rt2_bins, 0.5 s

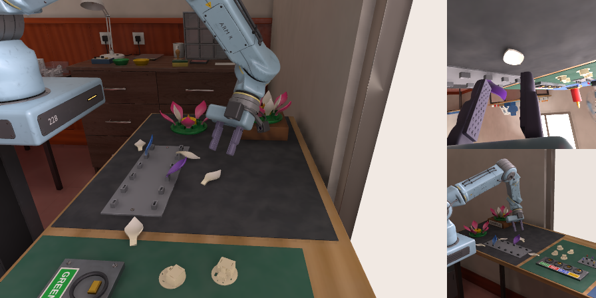R 582 -68 54, -29 -52 -81, 87 -50 1, 35. Camera 609 -618 324, -6 90 -44, 100 7 0

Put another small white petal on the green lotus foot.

0 129 124 126 124 130 121 129
